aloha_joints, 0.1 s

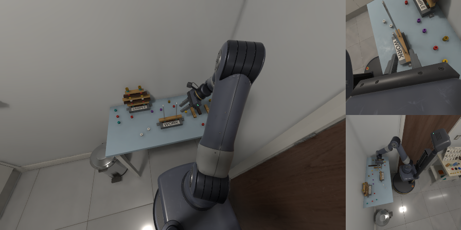R joints 26 42 91 43 71 48, 484 -43 137, 9 68 -73, 99 -13 0, 34. Torso joints 462. Base. Head -14 53. Camera 14 134 720, 59 -15 -79, -25 -97 0
[0.448, 0.726, 1.582, 0.759, 1.231, 0.841, 0.31, 0.462, 0.000, 0.000, 0.000, -0.249, 0.918]

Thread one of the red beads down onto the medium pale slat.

[0.447, 0.562, 1.640, 0.757, 1.203, 1.023, 0.31, 0.462, 0.000, 0.000, 0.000, -0.248, 0.918]
